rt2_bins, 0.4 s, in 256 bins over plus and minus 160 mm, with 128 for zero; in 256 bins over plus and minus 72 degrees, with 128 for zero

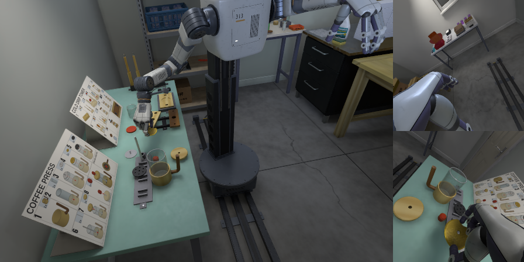R 147 -535 122, 2 -1 -100, 86 -51 2, 32, tips 15 15 112, 15 79 113, 6 45 66, -10 42 58, -22 41 53. L 610 -13 544, 0 0 -100, -100 0 0, 96, tips 15 12 123, 21 -106 124, 4 -106 125, -13 -107 122, -28 -104 102. Base. Camera 1015 -647 776, -72 29 -63, 43 90 -8

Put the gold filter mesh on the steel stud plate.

0 116 86 134 128 128 105 179 128 128 128 128 128 128 128 128 128 128 128 128 128 128 128 128 128 128 128 128 128 0 128 128 128 128 128 128 128 128 128 128 128 128 128 128 128 128 128 128
